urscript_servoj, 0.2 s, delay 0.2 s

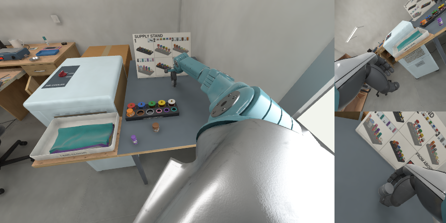R joints 37 64 -15 49 47 -53 25, 461 -743 35, 0 0 -100, 63 -78 0, 47, tips 15 16 124, 21 78 125, 4 78 125. L joints 83 82 -89 140 49 -38 40, 418 218 147, 20 -14 -97, -80 55 -25, 32, tips 15 -23 124, 21 -70 125, 4 -70 125. Torso joints 307. Base. Head -59 46. Camera 110 -69 523, 36 -60 -72, -86 -51 0
servoj([0.6375, 1.1145, -0.2545, 0.8468, 0.8223, -0.9257, 0.4423]) # right
rq_move(129) # right
set_thumb([0.015, 0.016, 0.124]) # right
set_index([0.021, 0.078, 0.125]) # right
set_middle([0.004, 0.078, 0.125]) # right
servoj([1.4558, 1.4290, -1.5550, 2.4357, 0.8467, -0.6715, 0.6999]) # left
rq_move(171) # left
set_thumb([0.015, -0.023, 0.124]) # left
set_index([0.021, -0.070, 0.125]) # left
set_middle([0.004, -0.070, 0.125]) # left
set_torso([0.307])
set_base([0.000, 0.000, 0.0000])
set_head([-1.0301, 0.8005])

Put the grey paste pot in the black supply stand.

servoj([0.6374, 1.1145, -0.2548, 0.8477, 0.8213, -0.9258, 0.4437]) # right
rq_move(188) # right
set_thumb([0.015, 0.026, 0.124]) # right
set_index([0.021, 0.068, 0.125]) # right
set_middle([0.004, 0.068, 0.125]) # right
set_index([0.021, -0.071, 0.125]) # left
set_head([-1.0284, 0.8006])
